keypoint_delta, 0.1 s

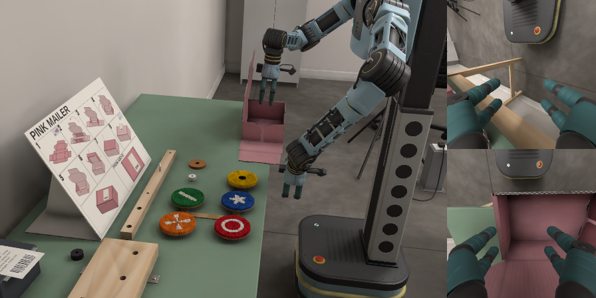R 183 564 1623, -6 100 2, -15 1 -99, 78, tips 19 -47 131, 19 48 131, -19 47 131, -19 -47 131. L 241 726 1257, 3 79 61, -11 61 -79, 64, tips 19 40 125, 19 -40 127, -19 -40 127, -19 40 128. Base. Camera 1432, 2 44 90, 100 -3 0

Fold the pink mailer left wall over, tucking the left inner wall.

R493538472505502493506500502t500500500i500500501m500500501r500500499 L479535504499494521499475517t500501500i500499499m500498499r500501498 B500500500
